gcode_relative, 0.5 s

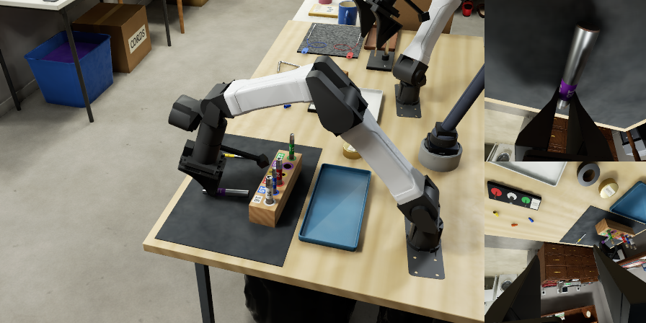R 193 -176 243, 49 29 -82, -50 87 1, 75. L 535 231 18, 29 2 -96, -4 100 0, 17. Camera 260 1107 790, 18 -78 -60, -98 -20 -4

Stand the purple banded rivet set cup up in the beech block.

T2 G91 G1 X-35.8 Y-56.3 Z17.9 A0.2 B0.3 C43.7 S7.3
